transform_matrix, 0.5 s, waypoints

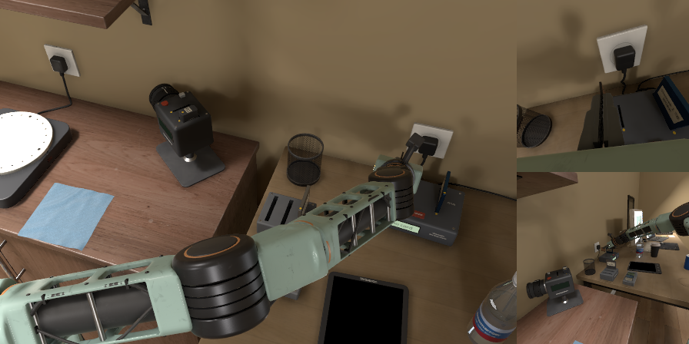R 883 64 125, 64 59 -49, 67 -74 -2, 2. Camera 294 -475 912, 29 61 -74, 90 -44 -1
matrix: 0.377 0.668 0.642 0.883 0.315 -0.744 0.589 0.064 0.871 -0.019 -0.491 0.125; gripper: 0.002

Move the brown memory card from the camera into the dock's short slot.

matrix: 0.407 0.667 0.624 0.893 0.359 -0.745 0.563 0.045 0.840 -0.005 -0.542 0.089; gripper: 0.000
